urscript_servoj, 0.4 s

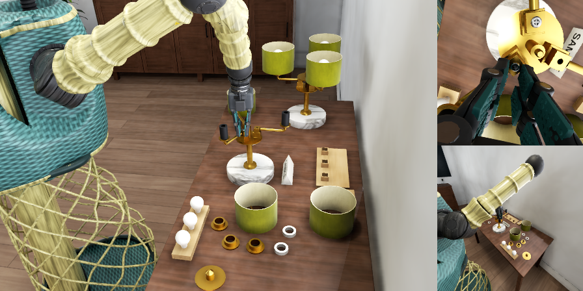R joints 136 43 21 125 -77 -47 0, 588 -291 222, 0 0 -100, 84 -55 0, 15. Torso joints 689. Base. Camera 0 -1370 937, 35 77 -53, 89 -46 -7
servoj([2.3803, 0.7573, 0.3744, 2.1845, -1.3481, -0.8282, -0.0006])
rq_move(220)
set_torso([0.689])
set_base([0.000, 0.000, 0.0000])

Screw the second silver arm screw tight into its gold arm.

servoj([2.3277, 0.8123, 0.4530, 2.1476, -1.3631, -0.9025, -0.8440])
set_torso([0.687])
set_base([0.000, 0.000, 0.0001])
